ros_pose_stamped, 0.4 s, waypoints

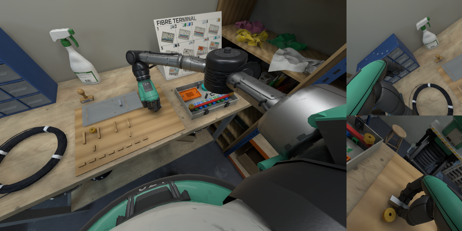R 460 -53 927, 0 0 -100, -99 -14 0, 7, tips 15 36 124, 23 59 125, 7 58 125, -10 40 62, -21 39 57. L 361 378 1301, 0 -1 -100, -99 -16 0, 96, tips 15 12 123, 21 -106 124, 4 -106 125, -13 -107 122, -28 -104 102. Base. Head -18 52. Camera 95 -23 1364, 54 -19 -82, -30 -95 2
right_pose: {position: {x: 0.4598, y: -0.0533, z: 0.9271}, orientation: {x: -0.754, y: 0.657, z: 0.001, w: 0.002}}
right_gripper: {position: 0.0070}
right_thumb: {thumb_x: 0.0154, thumb_y: 0.0363, thumb_z: 0.1237}
right_index: {index_x: 0.0231, index_y: 0.0586, index_z: 0.1248}
right_middle: {middle_x: 0.0067, middle_y: 0.0581, middle_z: 0.1248}
right_ring: {ring_x: -0.0096, ring_y: 0.0404, ring_z: 0.0623}
right_little: {little_x: -0.0213, little_y: 0.0392, little_z: 0.0570}
left_pose: {position: {x: 0.3612, y: 0.3780, z: 1.3014}, orientation: {x: 0.763, y: -0.647, z: 0.003, w: 0.002}}
left_gripper: {position: 0.0960}
left_thumb: {thumb_x: 0.0151, thumb_y: 0.0120, thumb_z: 0.1231}
left_index: {index_x: 0.0211, index_y: -0.1057, index_z: 0.1242}
left_middle: {middle_x: 0.0040, middle_y: -0.1062, middle_z: 0.1253}
left_ring: {ring_x: -0.0125, ring_y: -0.1069, ring_z: 0.1215}
left_little: {little_x: -0.0281, little_y: -0.1044, little_z: 0.1022}
base: {forward: 0.0000, left: 0.0000, turn_left: 0.000}
head: {pan: -0.307, tilt: 0.906}

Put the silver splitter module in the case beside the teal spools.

right_pose: {position: {x: 0.4602, y: -0.0531, z: 0.9476}, orientation: {x: -0.754, y: 0.657, z: 0.001, w: 0.002}}
right_gripper: {position: 0.0000}
right_thumb: {thumb_x: 0.0164, thumb_y: 0.0468, thumb_z: 0.1203}
right_index: {index_x: 0.0222, index_y: 0.0532, index_z: 0.1230}
right_middle: {middle_x: 0.0060, middle_y: 0.0526, middle_z: 0.1224}
right_ring: {ring_x: -0.0096, ring_y: 0.0405, ring_z: 0.0579}
right_little: {little_x: -0.0209, little_y: 0.0400, little_z: 0.0535}
left_pose: {position: {x: 0.3612, y: 0.3779, z: 1.3014}, orientation: {x: 0.763, y: -0.647, z: 0.003, w: 0.002}}
base: {forward: 0.0000, left: -0.0001, turn_left: 0.000}
